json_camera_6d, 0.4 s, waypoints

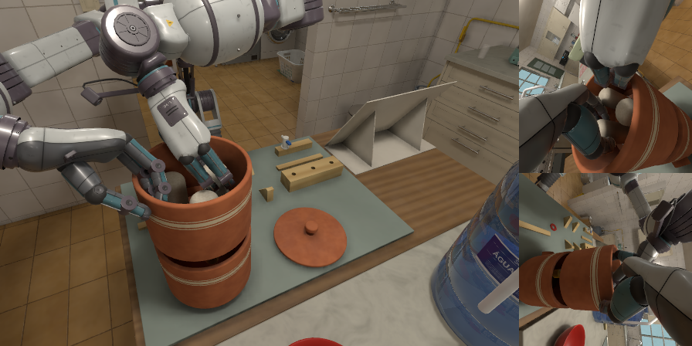R -174 49 438, 62 75 22, 50 -60 62, 2, tips 23 49 152, 30 72 153, 6 72 157. L -97 1 543, 28 57 77, -55 -56 62, 39, tips 22 -29 153, 31 -87 154, 5 -91 155. Base. Camera 656, 2 -77 -64
{"right": {"position": [-0.174, 0.049, 0.438], "rotation": [-0.602, 0.277, 0.749, 0.499, -0.601, 0.624], "gripper": 0.002, "thumb": [0.023, 0.049, 0.152], "index": [0.030, 0.072, 0.153], "middle": [0.006, 0.072, 0.157]}, "left": {"position": [-0.097, 0.001, 0.543], "rotation": [-0.787, 0.596, -0.161, -0.551, -0.562, 0.617], "gripper": 0.039, "thumb": [0.022, -0.029, 0.153], "index": [0.031, -0.087, 0.154], "middle": [0.005, -0.091, 0.155]}, "base": [0.000, 0.000, 0.000]}

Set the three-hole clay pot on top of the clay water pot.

{"right": {"position": [-0.176, 0.046, 0.439], "rotation": [-0.597, 0.279, 0.752, 0.502, -0.602, 0.621], "gripper": 0.000, "thumb": [0.026, 0.075, 0.140], "index": [0.030, 0.058, 0.147], "middle": [0.007, 0.054, 0.148]}, "left": {"position": [-0.096, -0.003, 0.545], "rotation": [-0.783, 0.600, -0.161, -0.556, -0.561, 0.614], "gripper": 0.024, "thumb": [0.024, -0.060, 0.144], "index": [0.029, -0.068, 0.149], "middle": [0.006, -0.078, 0.151]}, "base": [0.000, 0.000, 0.000]}
